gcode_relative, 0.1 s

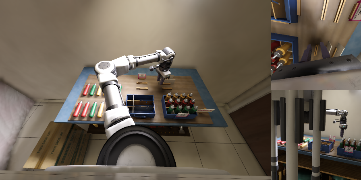R 740 -178 924, -1 0 -100, 92 38 -1, 30. Base. Camera 244 1 1455, 61 1 -79, 2 -100 0

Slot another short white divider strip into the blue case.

G91 G1 X15.3 Y-17.5 Z-1.6 A-0.3 B0.1 C-4.9 S33.0
